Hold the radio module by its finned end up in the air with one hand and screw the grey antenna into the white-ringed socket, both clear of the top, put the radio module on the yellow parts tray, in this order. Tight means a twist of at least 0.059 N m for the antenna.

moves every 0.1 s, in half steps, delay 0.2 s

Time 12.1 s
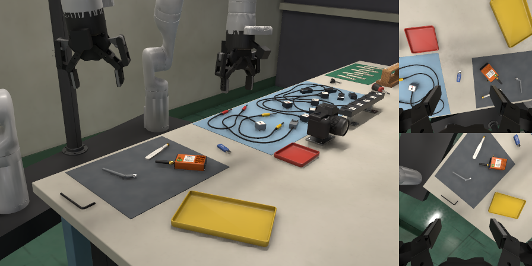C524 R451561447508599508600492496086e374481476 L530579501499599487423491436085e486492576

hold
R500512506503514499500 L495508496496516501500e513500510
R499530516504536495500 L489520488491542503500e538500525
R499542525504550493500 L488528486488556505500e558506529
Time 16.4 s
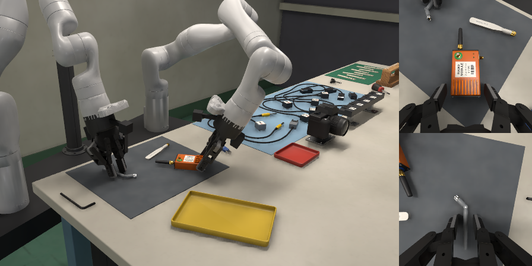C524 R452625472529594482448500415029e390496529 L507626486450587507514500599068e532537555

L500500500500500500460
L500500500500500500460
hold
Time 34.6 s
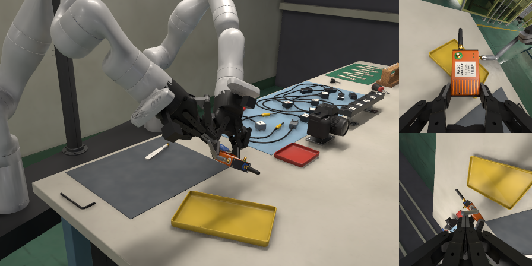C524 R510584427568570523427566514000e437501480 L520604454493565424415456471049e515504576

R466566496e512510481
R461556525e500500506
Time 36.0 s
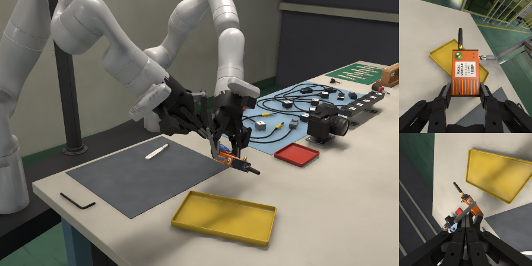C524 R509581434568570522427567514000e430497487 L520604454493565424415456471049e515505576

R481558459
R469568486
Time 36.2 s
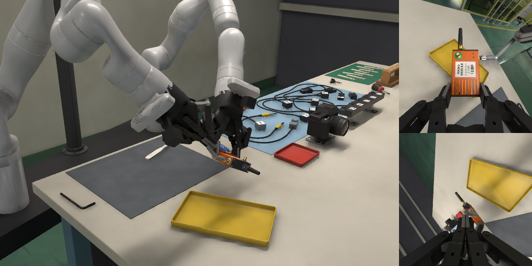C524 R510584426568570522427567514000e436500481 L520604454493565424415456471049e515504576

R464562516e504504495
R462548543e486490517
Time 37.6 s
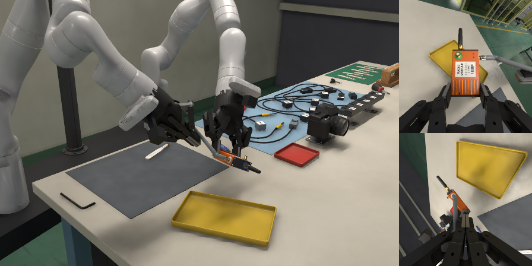C524 R502588442568570522427567514000e427496491 L521603454492564423416455471049e517505577

hold
hold
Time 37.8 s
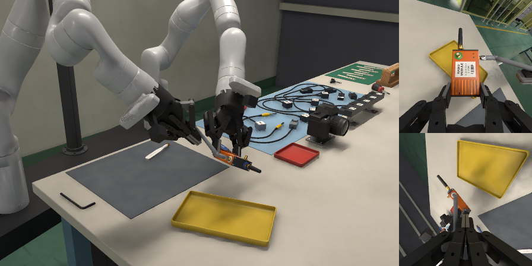C524 R502588442568570522427567514000e427496491 L521603454492563423416454471049e517505577

R504492499e493496496
R507490498
hold
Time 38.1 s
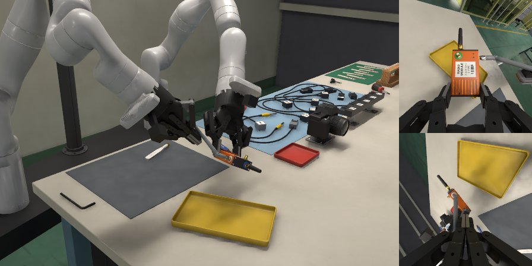C524 R503587442568570522427567514000e426495491 L521603454492563423416454471049e517505577

hold
R503494499
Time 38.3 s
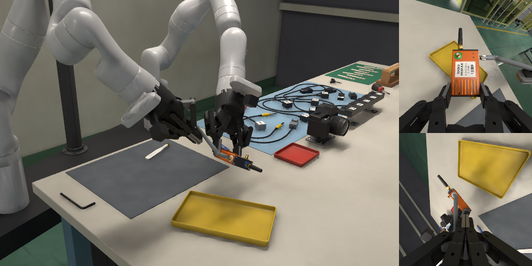C524 R503587442568570523427567514000e426495490 L521603453492563423416454471049e517505577

hold
R497494497
R468494490
R439494481 L494510500
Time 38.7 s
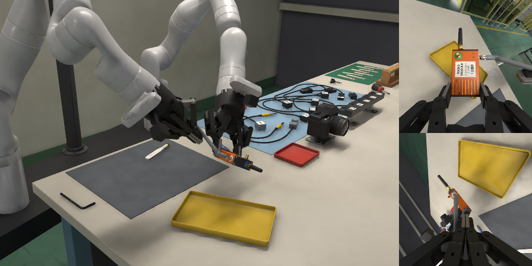C524 R503587442568570523427567514000e426495490 L521603453492563423416454471049e517505577

R444494476500502500500 L494504494506494495500
R467494485 L497500491508484496500
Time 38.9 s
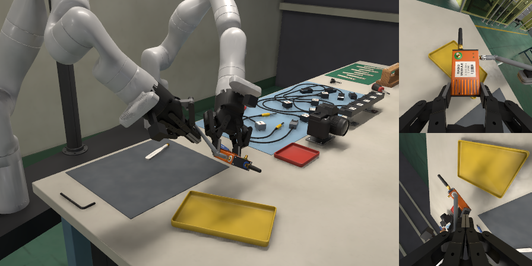C524 R501586442568570523427567514000e425494490 L520604454492564424416455471049e516505576

R476490484499502502500 L492498487508482494500
R478490483497502501500 L492502487509482492500
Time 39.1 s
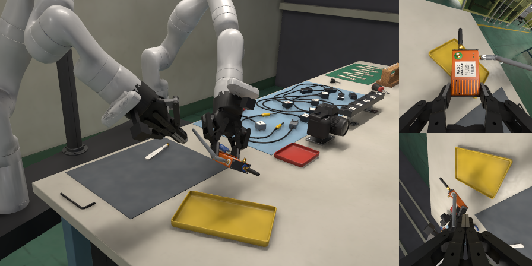C524 R493585439569569522427567514000e421492488 L520605453495566425416457467049e509503573

R479490485 L493498487509482492500
R479488485 L492498487508482494500
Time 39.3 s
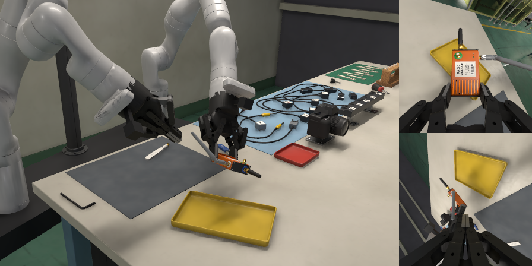C524 R491584437569570521427567515000e419491488 L519605451502569427418460460049e500501568

R478488483498502499500e480490492 L492498487508482494500
R478490483e479490493 L492500487508482494500
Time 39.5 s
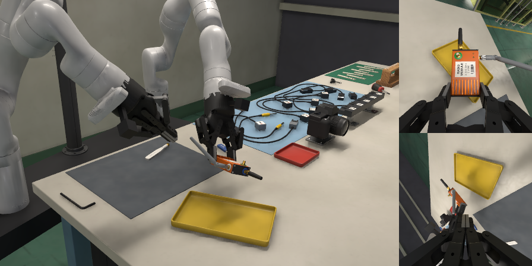C524 R489583436568570521427567514000e418491487 L518605450506570429419462455049e495500566

R478490483497502501500 L493498487508482494500
R481490481497502501500 L493500487510482495500
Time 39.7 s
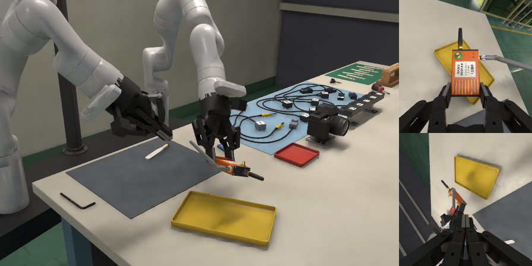C524 R487582434569570520427567514000e416490486 L517605449512572432422465449049e484499561

R482490484 L492502487510482495500
R479492481497502501500 L492500485510482495500
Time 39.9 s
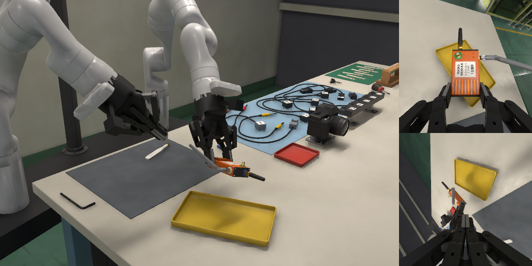C524 R484581432569570519427567514000e414489486 L516605448517574435425468443049e474500557

R479490481 L493500487510482495500e410538459
R479488481498502499500 L492502487510480495500e407550456
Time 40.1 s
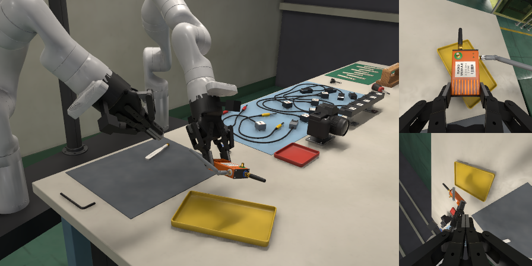C524 R482580430569570518427567514000e414489485 L515605446523576439428471437049e464503553

R474488475498504499500 L489502482512478495500e405566449
R468486473497504501500 L485502481514476494500e412578445
